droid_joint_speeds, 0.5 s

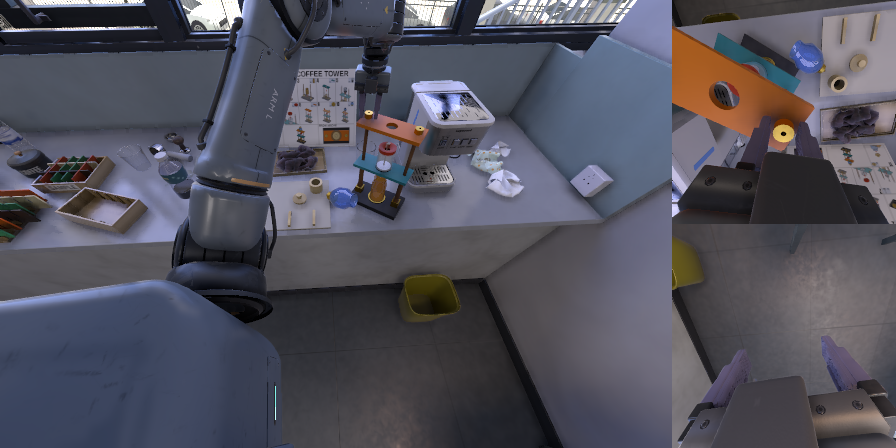R joints 17 0 3 83 -5 -100 3, 530 -256 947, 0 0 -100, 0 -100 0, 94. L joints -26 139 -30 65 -40 65 -15, 386 738 1340, 1 0 -100, -93 37 -1, 35. Torso joints 594. Base. Head 81 55. Camera 172 71 1717, 9 57 -82, 99 -16 0

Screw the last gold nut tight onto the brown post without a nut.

[0.00, 0.00, 0.00, 0.00, 0.00, 0.00, 0.00, 0.00, -0.08, -0.16, 0.40, -0.24, -0.76, -0.17, 1.47, 0.63, 0.000, 0.000, 0.000, 0.000, 0.00, 0.00]
